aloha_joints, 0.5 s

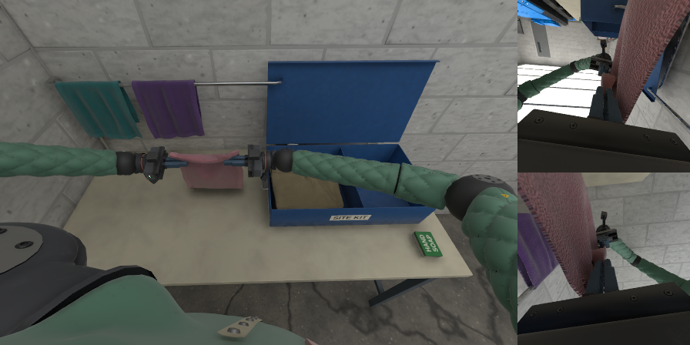R joints 68 15 -100 91 0 34 54, 599 321 301, -37 93 0, -92 -37 -15, 4. L joints 53 90 -95 110 18 54 31, 543 460 300, 37 -93 0, 92 37 15, 5. Torso joints 923. Base. Head 20 49. Camera 136 35 859, 61 22 -76, 34 -94 0
[0.933, 1.573, -1.662, 1.922, 0.307, 0.951, 0.540, 0.04, 1.179, 0.261, -1.742, 1.594, 0.001, 0.587, 0.949, 0.04, 0.923, 0.000, 0.000, 0.000, 0.351, 0.851]

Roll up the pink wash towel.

[0.864, 1.579, -1.707, 1.962, 0.346, 0.951, 0.175, 0.06, 1.083, 0.304, -1.721, 1.667, -0.099, 0.539, 0.720, 0.05, 0.923, 0.000, 0.000, 0.000, 0.350, 0.851]
